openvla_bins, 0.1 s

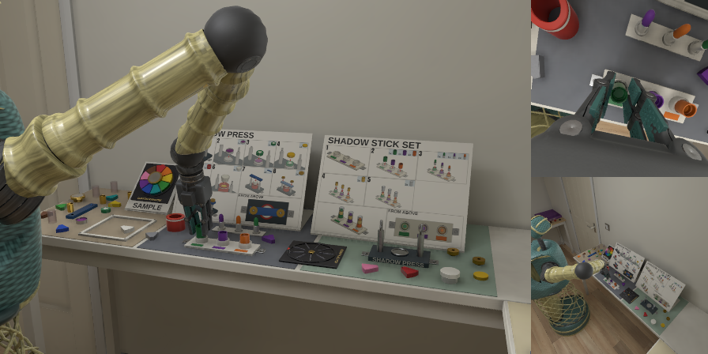R -180 134 1504, 9 87 49, 95 8 -32, 24. Base. Camera 584, -1 -96 -27

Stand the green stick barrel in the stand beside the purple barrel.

128 129 128 128 128 128 39 128 128 128
